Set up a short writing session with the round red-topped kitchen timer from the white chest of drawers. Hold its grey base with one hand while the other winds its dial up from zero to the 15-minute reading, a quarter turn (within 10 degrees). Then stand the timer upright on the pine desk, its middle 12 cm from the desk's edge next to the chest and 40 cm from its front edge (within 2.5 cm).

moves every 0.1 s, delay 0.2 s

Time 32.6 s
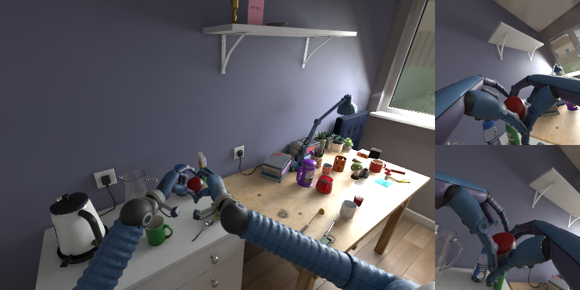C526 R481622410444556561505428570069t515495642i523578643m506580642r491536557e621648327 L478616405560556557503570429046t515498643i515409642m506465573r491467564e402664262

hold
hold
hold
hold
hold
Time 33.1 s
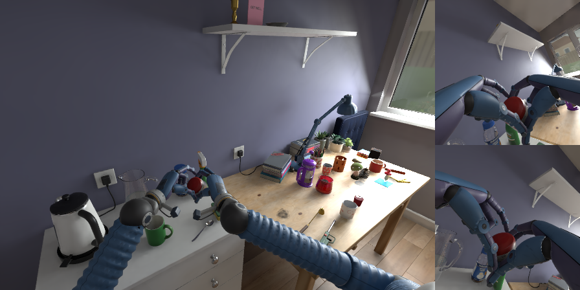C526 R481622410444556561505428570069t513495643i523578643m506580642r491536557e621648327 L478616405560556557503570429046t515498643i515409642m506465573r491467564e402664262

Rt501513503i501490498
hold
hold
L501499499
hold
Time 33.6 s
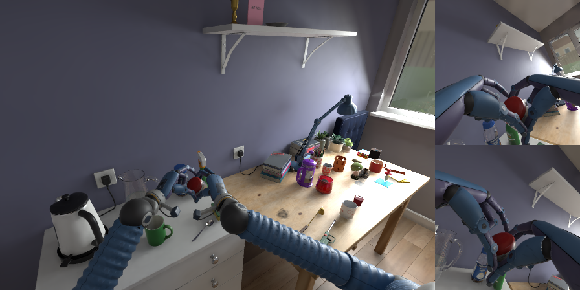C526 R481622410444556561505429570068t514496643i524578643m506580642r491536557e621648327 L478616405560556557503570429046t515498643i514409642m506465573r491467564e402664262

hold
hold
hold
hold
hold
